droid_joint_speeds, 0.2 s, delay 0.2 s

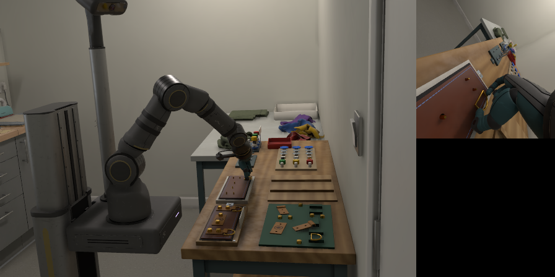R joints -4 30 40 109 17 18 -74, 390 347 17, 20 0 -98, 0 100 0, 22, tips 14 15 91, 14 61 92, 5 38 53. Torso joints 525. Base. Camera 585 -1309 546, -19 96 -22, 98 19 -6

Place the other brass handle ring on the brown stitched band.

[0.00, 0.00, 0.00, 0.00, 0.00, 0.00, 0.00, 0.64, -0.005, -0.005, 0.000, -0.003, 0.009, 0.000, 0.000, -0.004, 0.022, 0.000, 0.000, 0.000, 0.00]
